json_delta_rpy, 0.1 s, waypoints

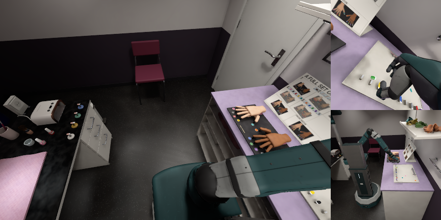R -2 -578 88, 0 0 -100, -13 -99 0, 19, tips 17 24 106, 17 71 108, 6 44 74. Base. Head -9 52. Camera 15 161 781, 61 -9 -78, -15 -99 0

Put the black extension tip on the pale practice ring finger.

{"arm": {"position": {"x": 1.0, "y": 0.2, "z": 0.2}, "rotation": {"roll": 0.0, "pitch": 0.4, "yaw": 0.3}, "grip": 0.20, "thumb": {"thumb_x": 0.3, "thumb_y": -0.3, "thumb_z": 0.4}, "index": {"index_x": 0.0, "index_y": 0.1, "index_z": 0.0}, "middle": {"middle_x": 0.0, "middle_y": 0.0, "middle_z": -0.3}}, "base": {"forward": -18.5, "left": 0.0, "turn_left": 0.2}, "head": {"pan": 0.1, "tilt": 0.0}}
